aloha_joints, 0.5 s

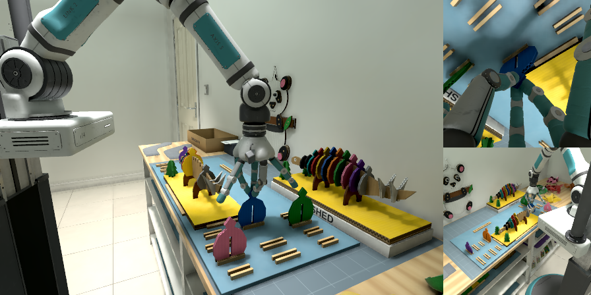R joints 9 40 102 0 38 -116, 590 -87 115, 0 0 -100, -29 96 0, 2, tips 0 -9 146, 110 -36 132, 6 7 147, -6 7 147, -108 -35 133. Torso joints 750. Base. Camera 435 -670 371, 12 97 -22, 99 -13 -1
[0.164, 0.696, 1.784, 0.001, 0.661, -2.028, 0.02, 0.000, -0.009, 0.146, 0.110, -0.036, 0.132, 0.006, 0.007, 0.147, -0.006, 0.007, 0.147, -0.108, -0.035, 0.133, 0.750, 0.000, 0.000, 0.000]

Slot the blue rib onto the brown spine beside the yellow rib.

[0.163, 0.601, 1.796, 0.001, 0.744, -2.027, 0.06, 0.000, 0.013, 0.131, 0.096, -0.031, 0.141, -0.007, -0.010, 0.132, 0.008, -0.011, 0.132, -0.099, -0.032, 0.140, 0.750, 0.000, 0.000, 0.000]
